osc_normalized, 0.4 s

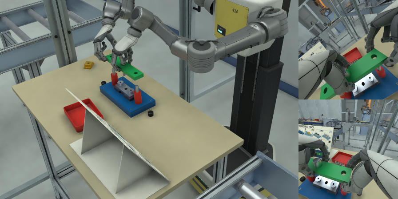R 669 -209 186, -6 53 -85, 99 11 0, 46, tips 13 19 134, 26 81 136, 7 81 135, -11 46 60. L 657 -97 184, 0 0 -100, -99 -11 0, 42, tips 14 -21 134, 25 -79 135, 6 -79 135, -11 -47 60. Base. Camera 1211 1151 986, -38 -71 -59, -86 51 -5

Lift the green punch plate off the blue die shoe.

[0.013, -0.133, -0.004, 0.000, 0.000, 0.000, -0.07, -0.009, -0.030, -0.002, -0.001, 0.036, 0.001, -0.001, 0.037, 0.001, 0.000, -0.011, 0.036, -0.017, 0.165, 0.004, 0.000, -0.011, 0.026, 0.49, 0.000, 0.000, 0.000, 0.000, 0.000, 0.000, 0.000, 0.000, 0.000, 0.000, 0.000, 0.000, 0.000, 0.000, 0.000]
